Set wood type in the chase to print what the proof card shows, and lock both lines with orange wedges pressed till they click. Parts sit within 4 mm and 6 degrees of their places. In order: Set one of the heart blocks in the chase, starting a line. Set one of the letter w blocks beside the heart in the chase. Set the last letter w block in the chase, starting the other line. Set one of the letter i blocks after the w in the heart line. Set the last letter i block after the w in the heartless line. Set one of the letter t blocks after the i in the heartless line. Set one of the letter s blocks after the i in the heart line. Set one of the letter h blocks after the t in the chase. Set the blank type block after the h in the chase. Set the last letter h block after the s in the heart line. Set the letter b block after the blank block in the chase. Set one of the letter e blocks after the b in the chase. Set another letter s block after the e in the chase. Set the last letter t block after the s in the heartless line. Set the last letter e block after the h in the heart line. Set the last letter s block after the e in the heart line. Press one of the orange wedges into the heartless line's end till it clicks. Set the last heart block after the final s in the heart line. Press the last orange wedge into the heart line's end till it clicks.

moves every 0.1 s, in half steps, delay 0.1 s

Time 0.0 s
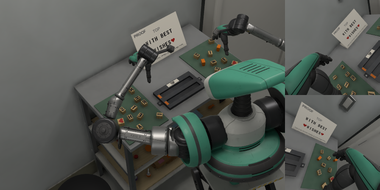C550 R579818583500600501465499594096t515488623i521606624m504606625r487607622l472604602e662810546 L490811538500600500534500406096t515512623i521394624m504394625r487393622l472396602e454804454

hold
B502496505
B508486519
B516474538
B524463554
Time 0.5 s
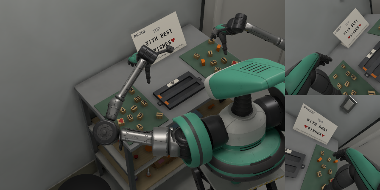C550 R574817588500600501458499591096t515488623i521606624m504606625r487607622l472604602e660810554 L489811536500600501541500409096t515512623i521394624m504394625r487393622l472396602e458804452

B529456563
B531453566
R500500502 L500500502 B528456563
B523464553
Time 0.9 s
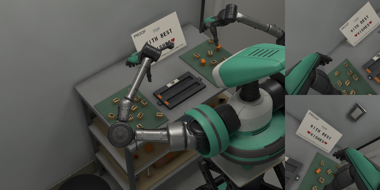C550 R564818602500600500445500583096t515488623i521606624m504606625r487607622l472604602e653810584 L488811538500600500555500416096t515512623i521394624m504394625r487393622l472396602e471804447

B516475537
B508488518
hold
hold
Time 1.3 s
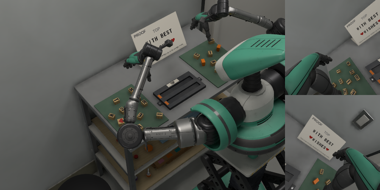C550 R557818606500600500439500579096t515488623i521606624m504606625r487607622l472604602e648810594 L486811537500600500560500420096t515512623i521394624m504394625r487393622l472396602e476804446

hold
hold
hold
hold
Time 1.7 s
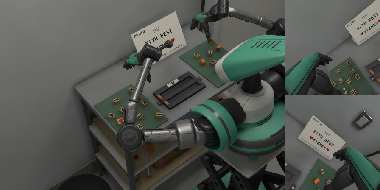C550 R558818606500600500439500579096t515488623i521606624m504606625r487607622l472604602e648810594 L487811537500600500560500420096t515512623i521394624m504394625r487393622l472396602e476804446

hold
hold
Lm500501500
Li498500500m500515500r500508501l500502501
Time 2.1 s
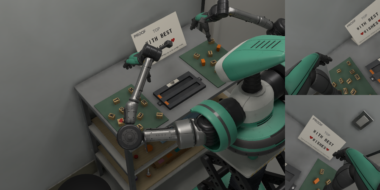C550 R558818606500600500439499579096t515488623i521606624m504606625r487607622l472604602e648810594 L486811536500600500560500420096t515512623i521394624m504394625r487393622l472396602e476804446

Li496500500m500547485r500538496l502520507
Li495500500m501554465r502562471l505551498
Lm502539454r502552451l507561471
Li498500500m502516466r503524453l505539452
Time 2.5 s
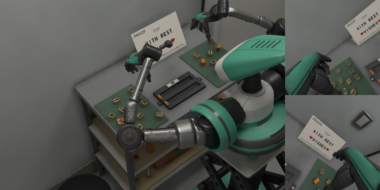C550 R558818606500600500439500579096t515488623i521606624m504606625r487607622l472604602e648810594 L486811536500600500560500420072t515512623i516396624m505454584r490459582l478458587e476804446

Lr501504474l502512465
Ll500499484
Ll500499496
Rm500499500 Ll500499497
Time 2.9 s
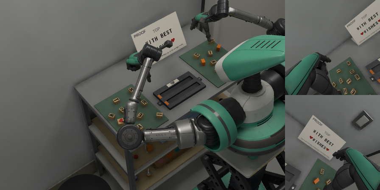C550 R558818606500600500439500579096t515488623i521606624m504606625r487607622l472604602e648810594 L486811537500600500560500420072t515512623i515394624m506457575r490460567l478461561e476804446

Ri498500500m500485500r500492501l500499501
Ri496500500m500453485r500462496l502480507
Ri495500500m501446465r502438471l505448498
Rm502461454r503449450l507439471
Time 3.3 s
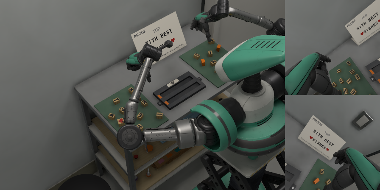C550 R558818606500600500439500579076t515488623i517605624m505552599r488551604l475563606e648810594 L486811537500600500560500420072t515512623i515394624m506457575r490460567l478461560e476804446

Ri498500500m502484466r503477452l505461452
Rl502488465
Rr500500492l500501484
Rr500500498l501500497
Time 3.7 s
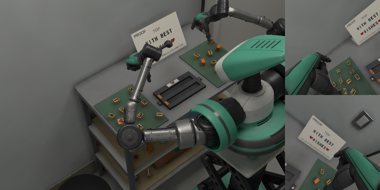C550 R558818606500600500439499579072t515488623i515605624m506544575r490540567l479538563e648810594 L486811537500600500560500420072t515512623i515394624m506457575r490460567l478461560e476804446

Rl501500498
R496502496496498502500l500500498
R491506487491496505500l500500499
R486512478485494510500l500501499
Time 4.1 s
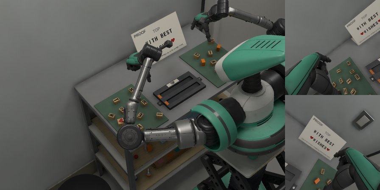C550 R557818605498600498438501579072t515488623i515606624m506543575r490540566l479538560e648810594 L486811537500600500560500420072t515512623i515394624m506457575r490460567l478461560e476804446

R482514468478494514500
R477514457470492517500
R472514446461490522500
R471510438455490527500
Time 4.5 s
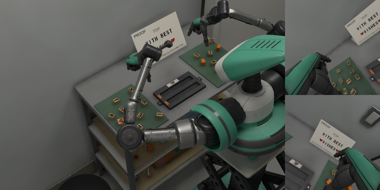C550 R552821596488597478433508574072t515488623i515606624m506543575r490541566l479539560e649815594 L486811537500600500560500420072t515512623i515394624m506457575r490460567l478461560e476804446

R472504428446492528500
R473492422438494531500e517532492
R473478420428494534500e519534490
R479460423419498535500e522538486
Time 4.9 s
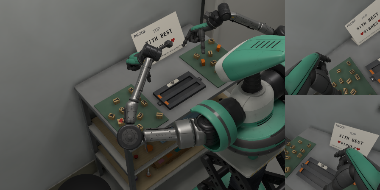C550 R545819579472575441426522564072t515488623i515606624m506543575r490541566l479539560e652821592 L486811537500600500560500420072t515512623i515394624m506457575r490460567l478461560e476805446

R484442432411502536500e524542485
R492424445405504535500e526542481
R500410468397508534500e529544479
R509398495389512534500e531544475
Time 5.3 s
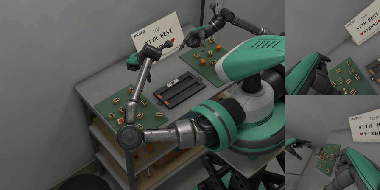C550 R543803567458518411420539546072t515488623i515606624m506543575r490541566l479539560e657829589 L486811537500600500560500420072t515512623i515394624m506457575r490460567l478461560e476804446

R517396526382514531500e533544472
R526398555376514528500e536542470
R531406582372516526500e536536468
R533426598369516521500e534534470
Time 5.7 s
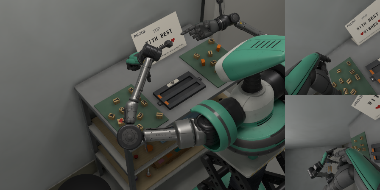C550 R547780577453440435415550515072t515488623i515606624m506543575r490541566l479539560e664837583 L486811537500600500560500420072t515512623i515394624m506457575r490460567l478461560e476805446

R530450604367514517500e530530469
R524484603366510511500e526528471
R517520599365508504500e523524472
R512560586365508499500e523522472
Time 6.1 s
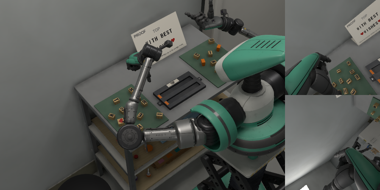C550 R552774600457411512411540479072t515488623i515606624m506543575r490541566l479539560e669841578 L486811537500600500560500420072t515512623i515394624m506457575r490460567l478461560e476804446

R506598569368508489500e523520472
R506628549371506483500e523516474
R507654525374506475500e523514474
R521664510376510474500e523510474
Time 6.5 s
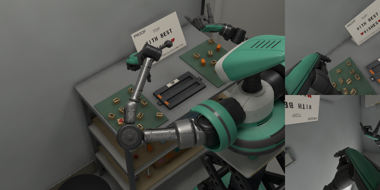C550 R554800614452459577413519455072t515488623i515606624m506543575r490541566l479539560e674845572 L486811536500600500560500420072t515512623i515394624m506457575r490460567l478461560e476805446

R543658507376516474500e525504475
R572648518374526479500e529500475
R595624529377538486500
R607596532388546493500
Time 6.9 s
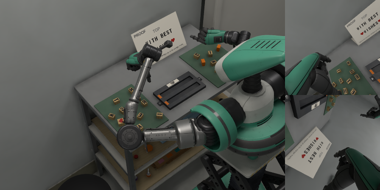C550 R570836618468548582406492468072t515488623i515606624m506543575r490541566l479539560e680845567 L486811536500600500560500420072t515512623i515394624m506457575r490460567l478461560e476805446

R606572522400550494500e526490481
R600554507410548496500e524486485
R591538494420546497500e524484487
R582526487430542498500e522484486
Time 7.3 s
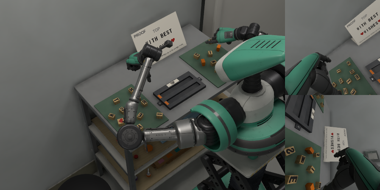C550 R588847618488586550401485502072t515488623i515606624m506543575r490541566l479539560e686843562 L486811537500600500560500420072t515512623i515394624m506457575r490460567l478461560e476804446

R573516482438538497500e519484488
R563508481446532496500e517484492
R553504480456528497500e515486494
R542500483464522496500e513488495
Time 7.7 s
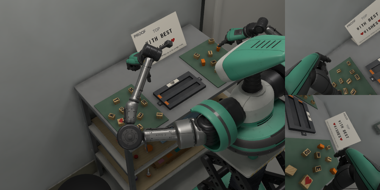C550 R602851612498599513405494531072t515488623i515606624m506543575r490541566l479539560e689841560 L486811536500600500560500420072t515512623i515394624m506457575r490460567l478461560e476804446

R532496486472518497500e508488499
R521494490480512498500e504490500
R513498493488508499500e504494500
R506498499e502496500
